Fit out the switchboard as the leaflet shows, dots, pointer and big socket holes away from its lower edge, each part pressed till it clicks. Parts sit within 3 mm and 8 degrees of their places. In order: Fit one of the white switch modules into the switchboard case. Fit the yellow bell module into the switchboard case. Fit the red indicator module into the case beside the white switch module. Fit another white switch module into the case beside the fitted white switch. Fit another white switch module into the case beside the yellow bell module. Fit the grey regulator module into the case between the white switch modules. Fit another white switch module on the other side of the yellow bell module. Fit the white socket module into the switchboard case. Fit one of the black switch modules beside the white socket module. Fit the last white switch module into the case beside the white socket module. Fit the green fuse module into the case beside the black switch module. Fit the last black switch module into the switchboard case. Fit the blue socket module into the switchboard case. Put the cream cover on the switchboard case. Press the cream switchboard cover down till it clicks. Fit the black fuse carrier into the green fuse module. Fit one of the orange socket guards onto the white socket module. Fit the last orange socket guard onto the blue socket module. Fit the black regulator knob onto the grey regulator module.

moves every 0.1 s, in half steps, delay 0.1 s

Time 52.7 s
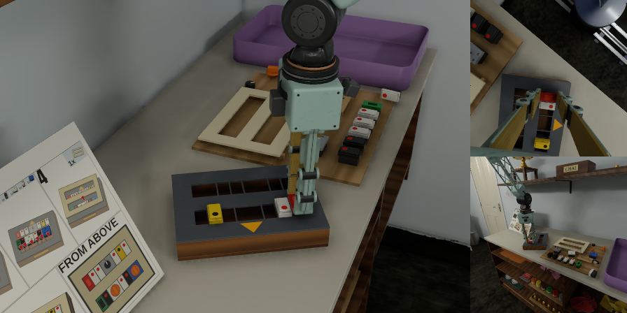C534 R527672469498600500513500401044e602498445

R501512502
hold
hold
R500500500500500500500
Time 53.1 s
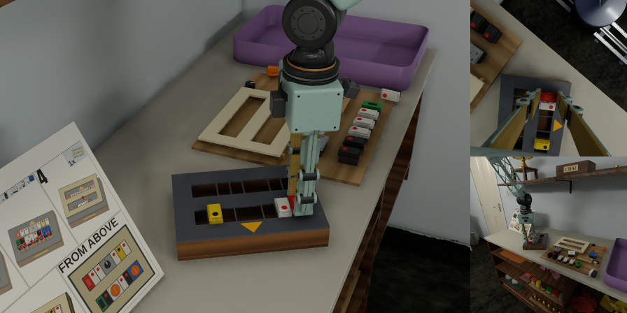C534 R527672469498600499513499401044e602498445

hold
hold
hold
hold
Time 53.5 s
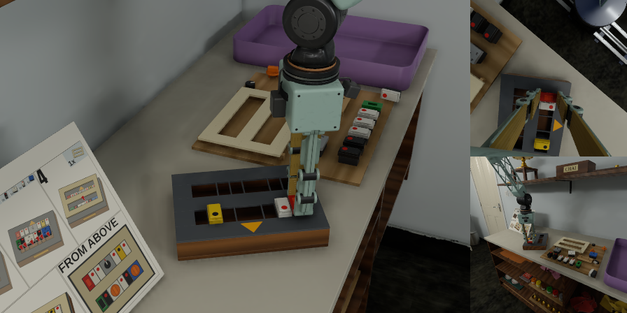C534 R527672469498600499513499401044e602498445

hold
hold
hold
R500500500500500500515
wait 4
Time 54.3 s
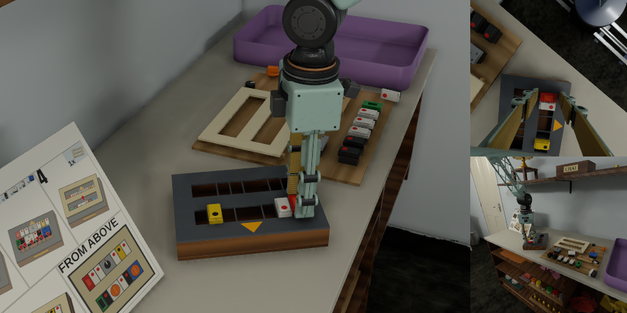C534 R527672469498600499513499401060e602498445

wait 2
R500492500
R500482500
R494476499
R489478498
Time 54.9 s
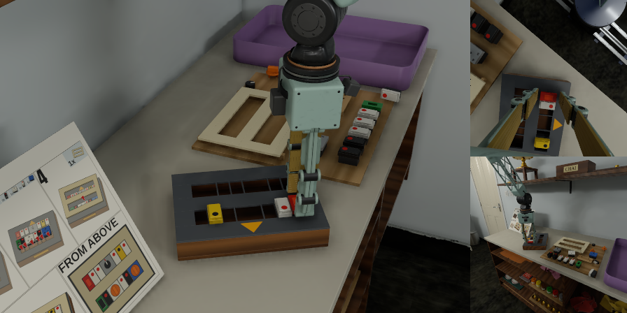C534 R527670469498600499513499401060e603497445

hold
R497494500
hold
hold
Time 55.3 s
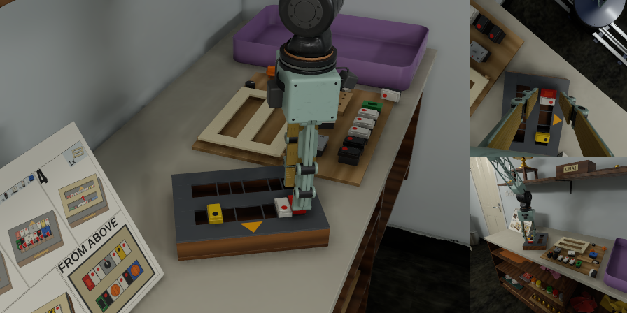C534 R526667469498600499513499401060e604496444

hold
R500500500500502500460
R500500500500502500460
R500500500500500500460
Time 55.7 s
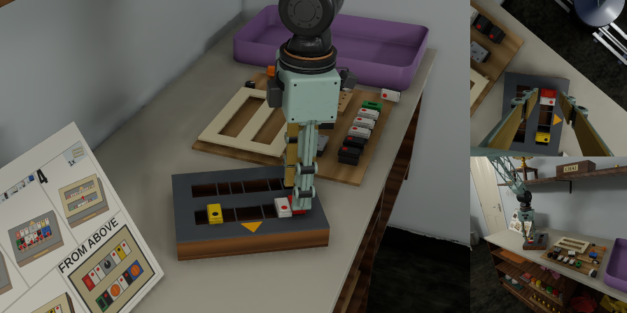C534 R526667469498600499512499401058e604496444

R500500500500500500460
R500500500500500500460
hold
hold
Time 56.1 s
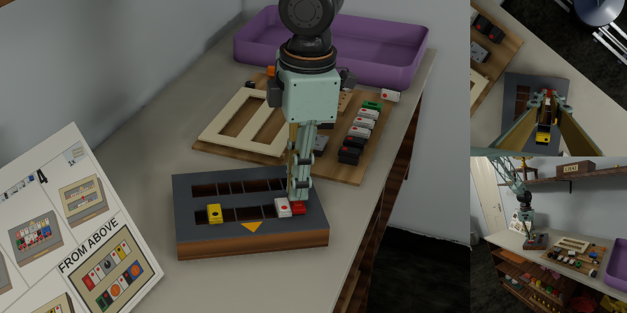C534 R526667469498600499512499401004e604496444

hold
R500502500
R500508500
R500512500
